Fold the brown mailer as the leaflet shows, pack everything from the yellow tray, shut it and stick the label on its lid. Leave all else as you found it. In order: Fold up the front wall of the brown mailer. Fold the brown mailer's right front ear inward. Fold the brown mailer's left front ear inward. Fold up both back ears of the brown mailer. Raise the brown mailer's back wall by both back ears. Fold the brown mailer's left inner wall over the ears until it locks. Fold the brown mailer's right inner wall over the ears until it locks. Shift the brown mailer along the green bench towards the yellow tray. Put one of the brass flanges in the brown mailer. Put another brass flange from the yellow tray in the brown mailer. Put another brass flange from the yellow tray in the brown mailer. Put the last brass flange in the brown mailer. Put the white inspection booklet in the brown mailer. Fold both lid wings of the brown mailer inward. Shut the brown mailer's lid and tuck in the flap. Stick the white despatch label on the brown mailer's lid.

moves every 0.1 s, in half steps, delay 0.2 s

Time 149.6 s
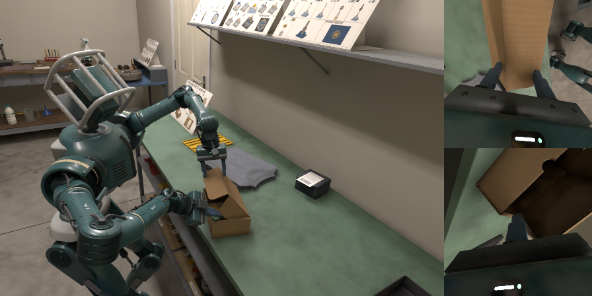C527 R502666451577552536493450586000e436614364 L496648487514599501401514500065e460589556

hold
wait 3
Re500508500
Re495530491
Re492546487
Re491550489
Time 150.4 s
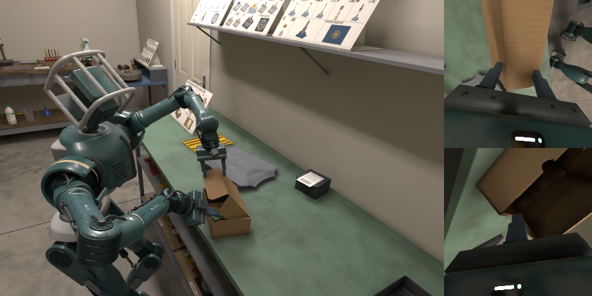C527 R502666452577552536493450586000e436615364 L496648487514599501401514500065e460589556

Re491550493 Le500500500
Re491548493
Re491548495
Re490550497
Re492548501
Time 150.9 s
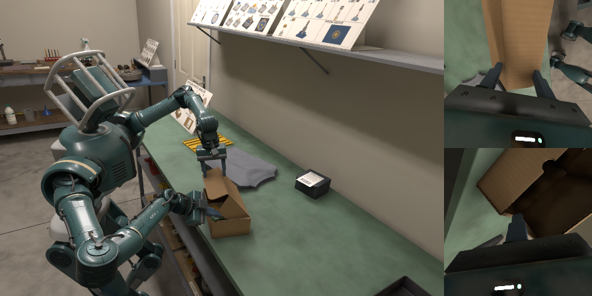C527 R502666451577552536493450586000e434628362 L496648487515599501401515500065e460589556

Re492548503
Re491550505
R500498500e491554509
Re491550509
Re490550511
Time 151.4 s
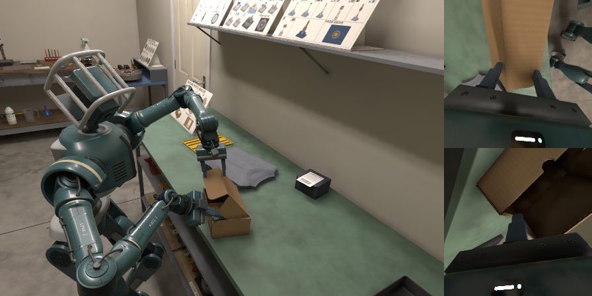C527 R502666452577552536493450586000e431644363 L496648487515599501401515500065e460589556

R502500500e490554515
R503500490502500500500e483540508
R506496471505494505500e470502484
R515494460509488511500
R530500472516480518500
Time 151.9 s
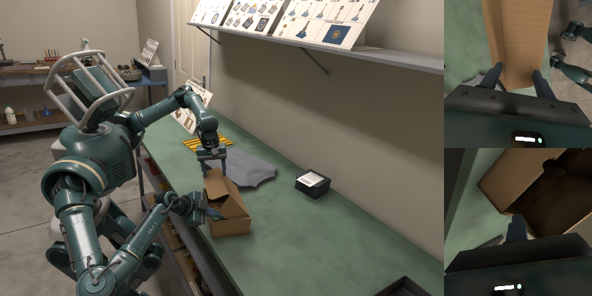C527 R502666450576553538493449586000e428654365 L496648487515599500401515500065e460589556

R544506490521472525500
R552508503525468528500
R545506512521472523500
R519512521512484514500
R501518522 L500502500500496500500
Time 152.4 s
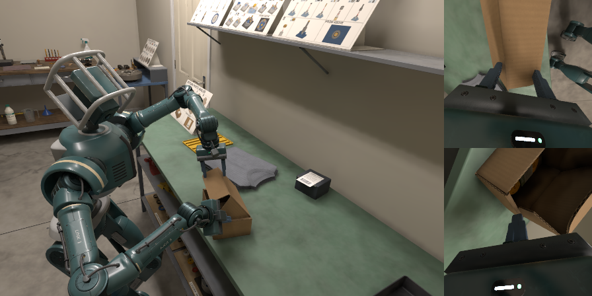C527 R513666446554557562486433573000e427648362 L496648487515599500401515500065e460589556

R496524514 L501502496500486500500
R497522506 L501502492500478502500
L502502488500474502500
R498518500 L501504490500476500500
hold
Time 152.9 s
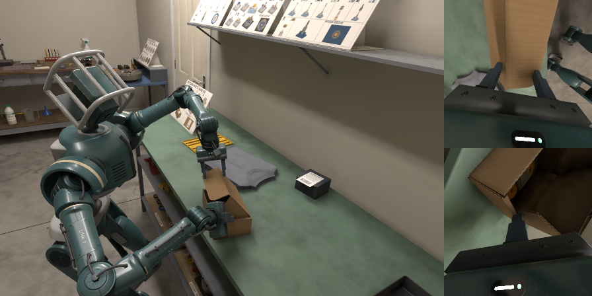C527 R514669449550556566485430570000e430651365 L496648486514599502402514488065e460589555

hold
R498514500 L511524491498496498504
R498512500 L520546487501494494500
L521552491503496490495
L516546498504498486488
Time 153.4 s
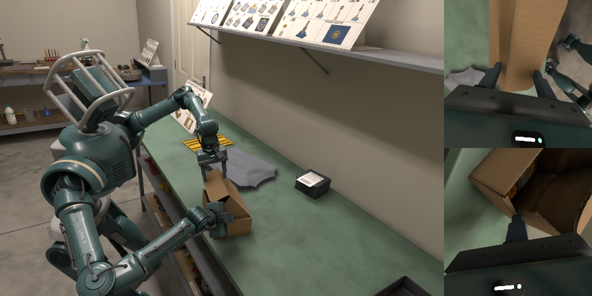C527 R514669449550556566485430570000e430651365 L498652484516599504404516478069e461590551

L512538502502500484500
L506536501504500484494
L498528500504500482496
L490528499504502482495
L486526498505502480500
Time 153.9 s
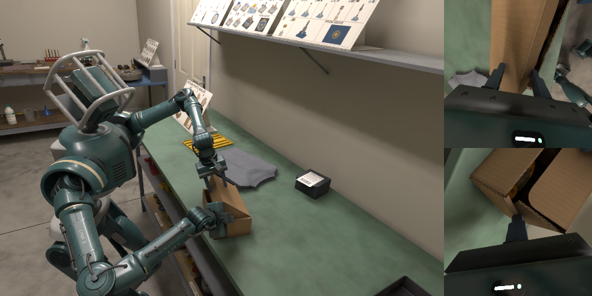C527 R514669449550556566485430570000e430651365 L500661483529596507407530478054e462591549

L482526498504500486505
L482526498498500514500e506510501
L490522499490500543500e516536516
L496520499487500555500e519548521
L496516499487500551500
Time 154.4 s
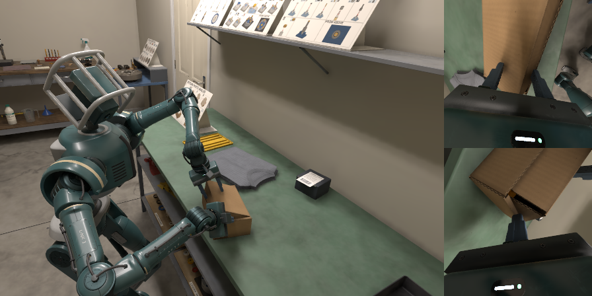C527 R514669449550556566485430570000e430651365 L496666482532594508408533478058e462590547

L496516499490502545500
L496514499490502541500
L496510499492500533500
L498508500492500527500
L498508500495500524500
